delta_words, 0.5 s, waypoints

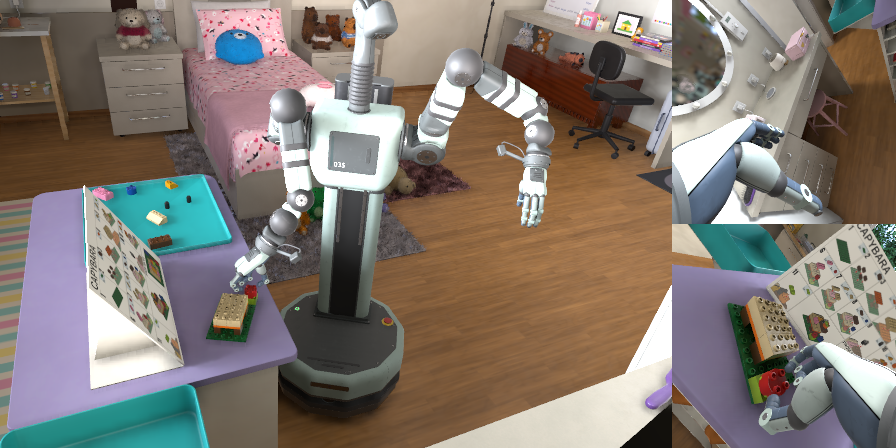R -167 867 1040, 0 100 0, -89 0 -46, 24, tips 14 14 90, 14 63 91, 5 37 53, -8 36 47. L 518 648 1132, 0 100 0, 14 0 99, 81, tips 13 10 103, 18 -89 104, 3 -90 105, -11 -90 102. Base. Camera 1688, 3 53 85, 100 -6 0

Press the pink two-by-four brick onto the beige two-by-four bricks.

R left 61 up 41 away 52 cw 1 open 1t500499500i500501500m500499509r500498507 L right 0 B500500500
